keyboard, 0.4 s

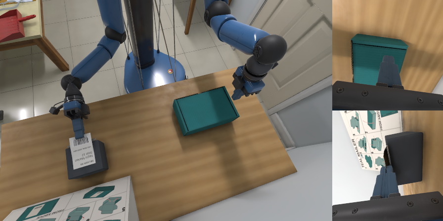R -287 616 127, 30 5 -95, -2 100 5, 0. L 305 553 274, 4 99 -14, 29 -14 -95, 0. Base. Camera 699, 5 93 35, 100 -6 0

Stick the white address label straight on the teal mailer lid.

R> a6 r51 w19 x1
